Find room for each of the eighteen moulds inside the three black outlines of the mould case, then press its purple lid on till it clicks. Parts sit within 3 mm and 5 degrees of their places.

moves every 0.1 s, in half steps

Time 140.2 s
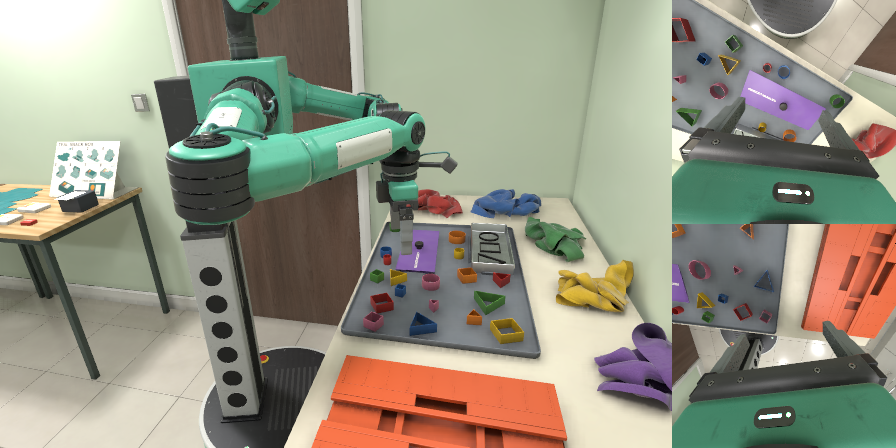C523 R527592441501600500504500400110e457537379 L533605550499600500496500600110e530558643

R497498501 L497498501
B500499497
B499497489
L499498502 B497493477
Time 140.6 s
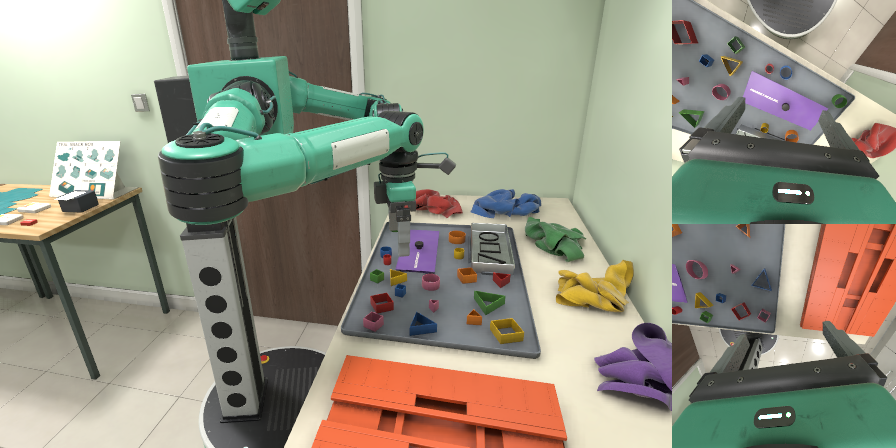C523 R525592438501600500502500400110e455537378 L533605548499600500498500600110e531558641

B495490465
B494487455
B492484445
B491481436
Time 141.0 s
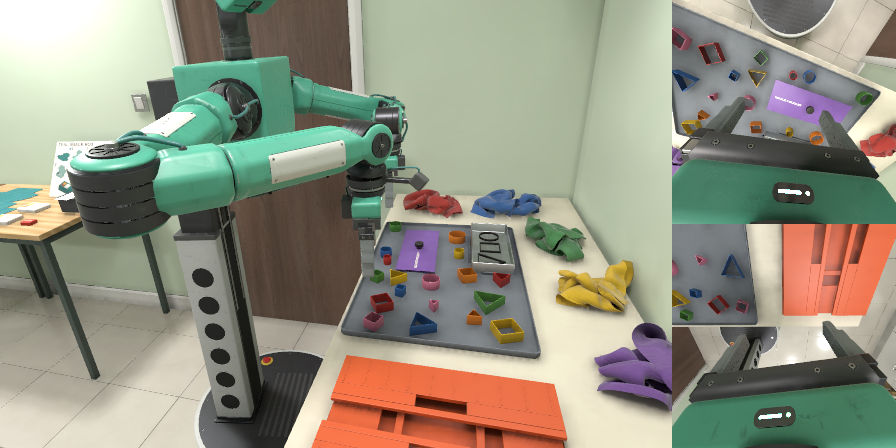C523 R507592419500600500488500401110e432536371 L530605527499600500513500599110e541558622

B490480429
B489479425
B489477421
B489476419
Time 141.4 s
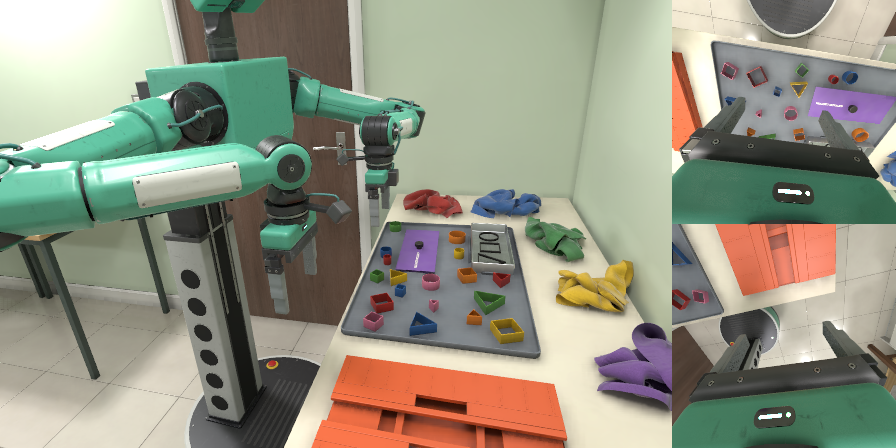C523 R474592396501600500466500406110e391536365 L520605495499600500534500594110e551558587

B488477418
B488478421
B489479424
B490480430
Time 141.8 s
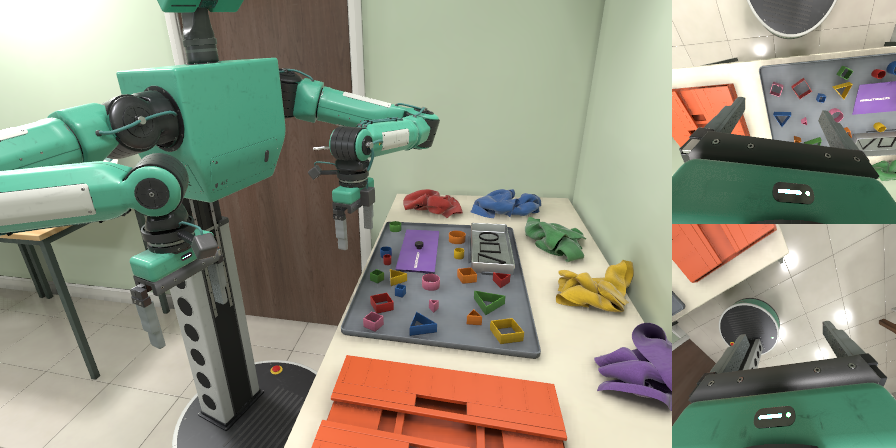C523 R435592380501600500446500416110e347536369 L502605466499600501554500584110e554558548

B491482437
B493484445
B494487455
B496490465
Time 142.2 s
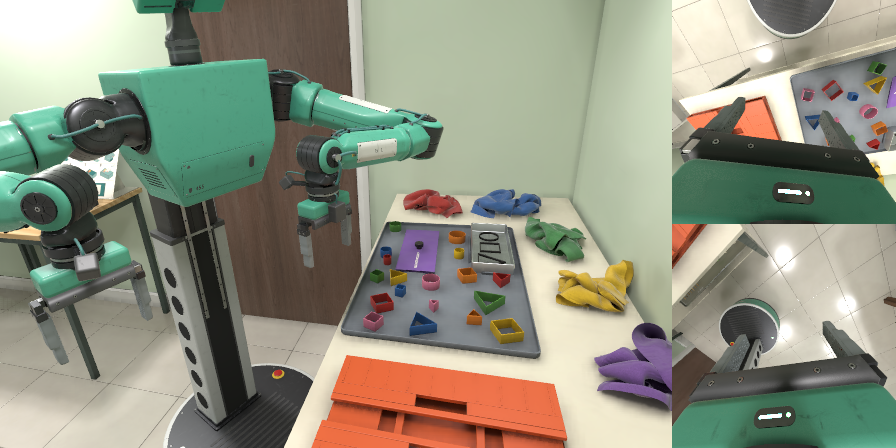C523 R408593374501600500434500425110e317537377 L487605449500600501566500575110e550558521

B497493477
B499497489
hold
hold
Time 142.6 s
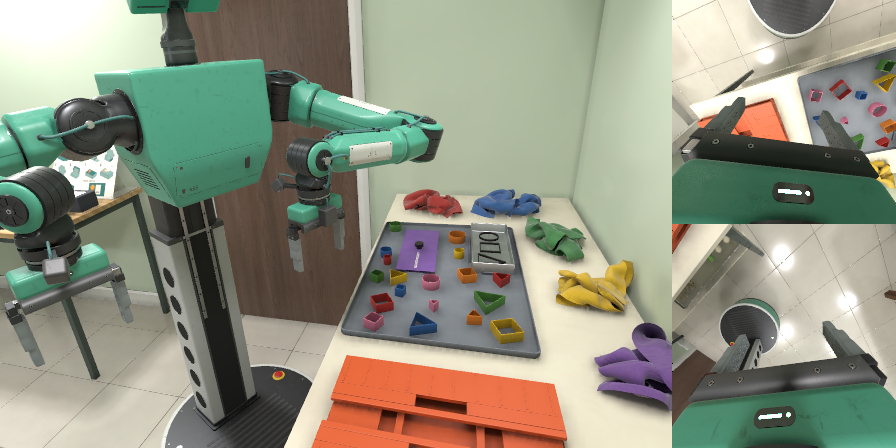C523 R402592374501600500432500427110e309537380 L485605447499600501569500573110e549558514

hold
hold
hold
R498498504
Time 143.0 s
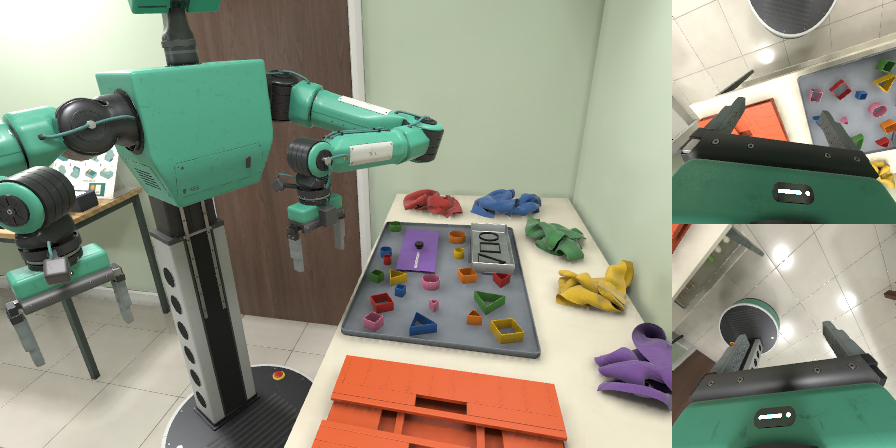C523 R402593373501600500432500427110e309536380 L484605446500600501569500573110e549558514

hold
hold
hold
hold
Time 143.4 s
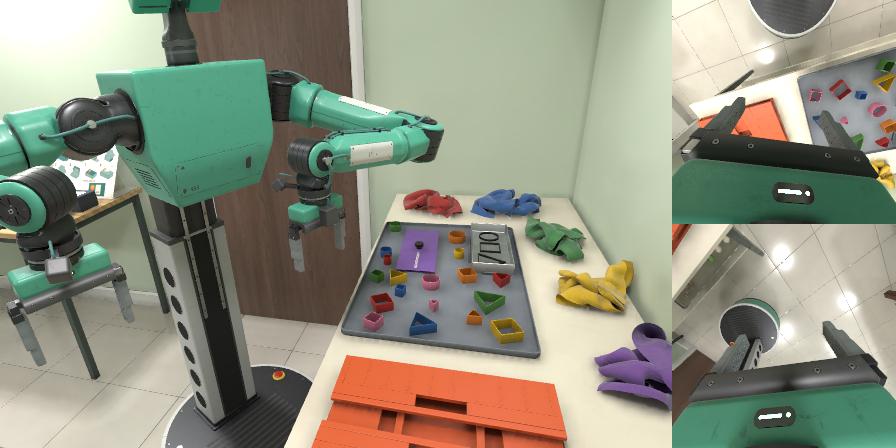C523 R403592374501600500432500427110e309537380 L485605447499600501569500573110e549558514

L512506516500516500460
L525516529500532500460
L543526543500538500460
L551532553500538500460
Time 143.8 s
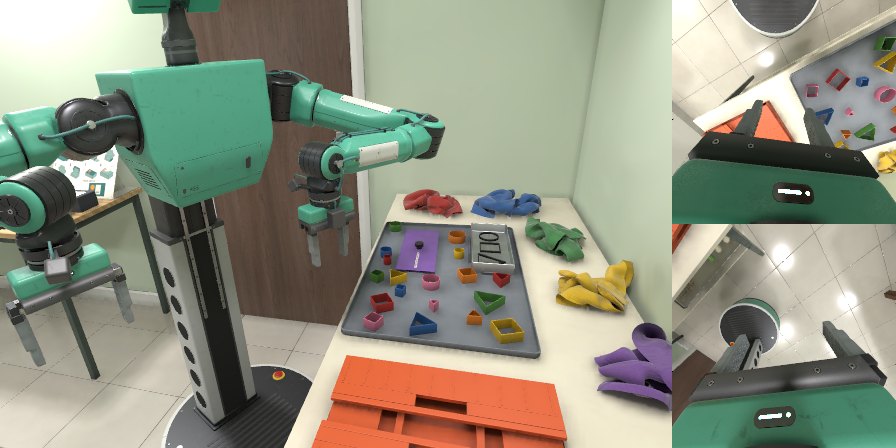C523 R403593374501600500432500427110e309537380 L491609453500600501582500557052e551558521

L556536560500538500473
L560538562500540500500
L562538563500540500500
L562538563500538500500e512486593
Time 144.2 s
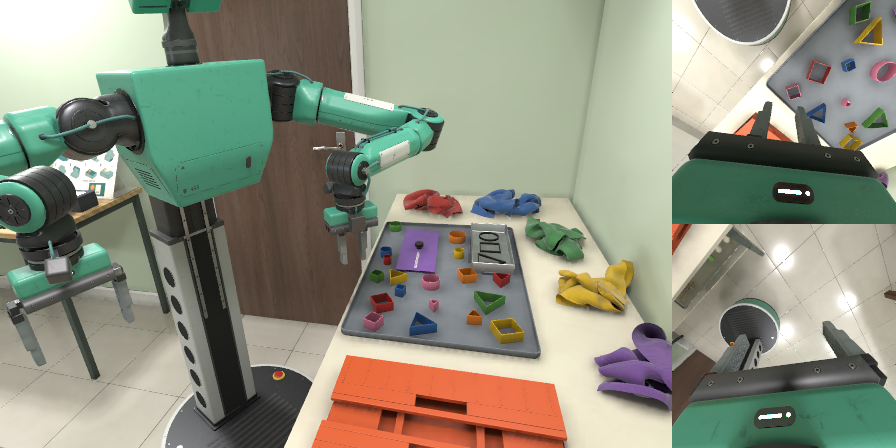C523 R403592374501600500432500427110e309536380 L504617465500600501595500531035e555558540

L560538562500538500500e508484591
L560538562498538499500e503484588
L560538562498538499500
L560538562500540500500
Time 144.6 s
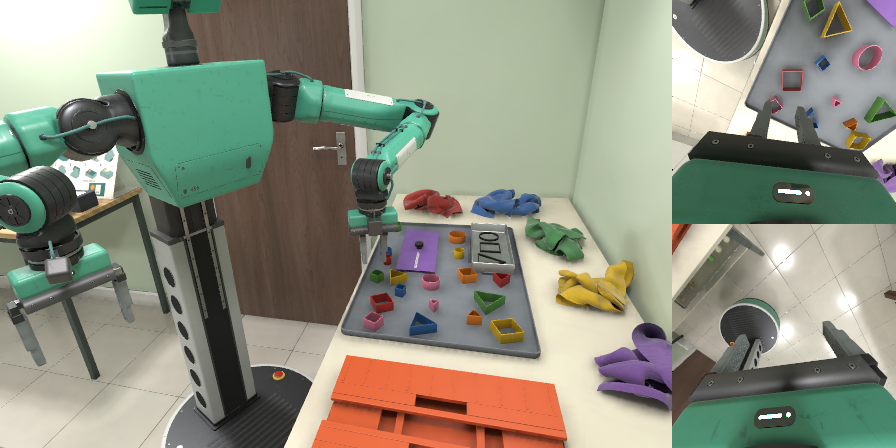C523 R403592374501600500432500427110e309537380 L516625478500600500600500503035e555554559

L561542560500540500500
L558548556500538500500
L550552550500538500500
L541554542498538499500
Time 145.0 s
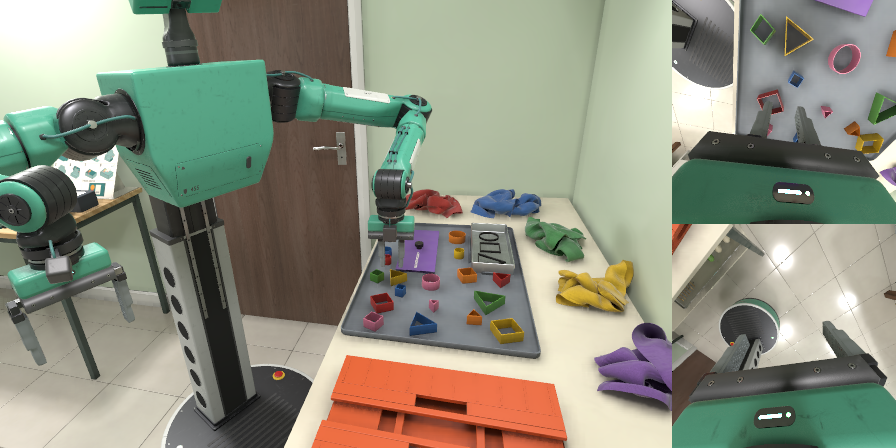C523 R403592374501600500432500427110e309537380 L528636489499600500597501475035e553553573

L529552531498540499500
L518546521500538500500
L513536514501532498500e501500498
L507524508499524497500
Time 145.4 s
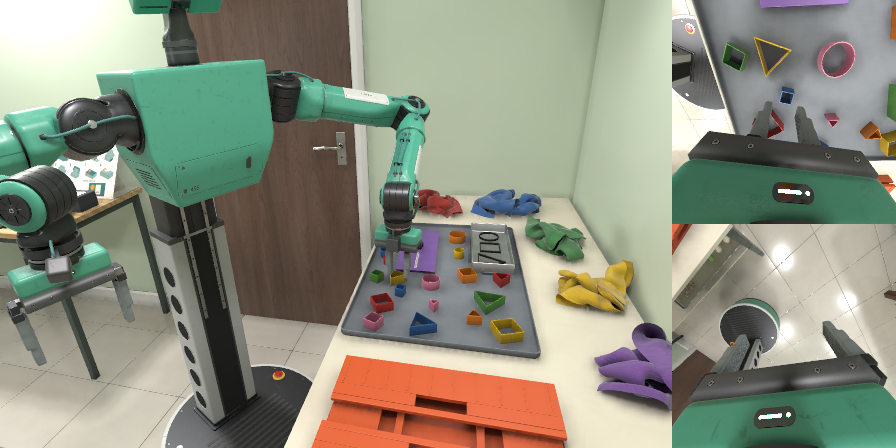C523 R403592374501600500432500427110e309537380 L532645493500600500587500451035e552554577

L504510505498514499500
hold
L499498502
hold
hold
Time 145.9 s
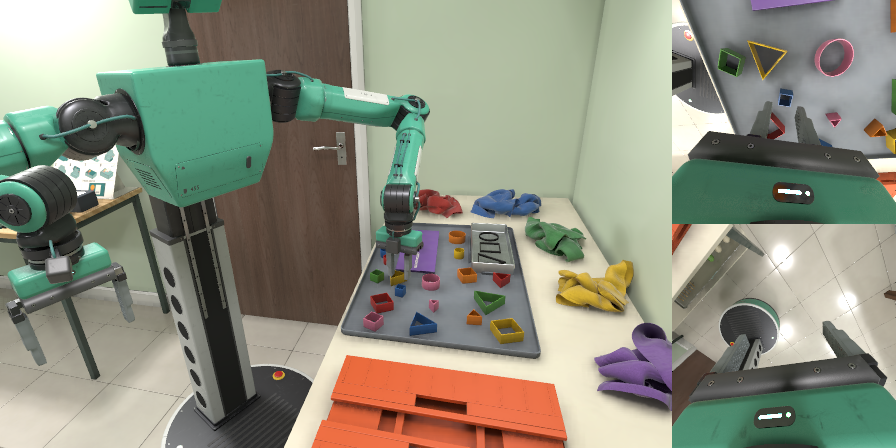C523 R403592374500600500432500427110e309537380 L532646493500600500585500448035e552553577

hold
L499498502
L498496504
hold
L499498502
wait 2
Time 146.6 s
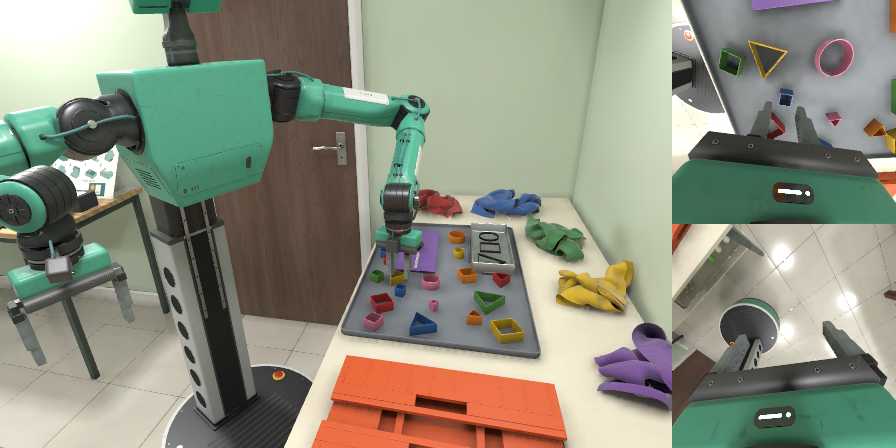C523 R403592374500600500432500427110e309537380 L532646493500600500585500448035e552553577

L502518501
L504538500
L504546500
L500542500500502500500
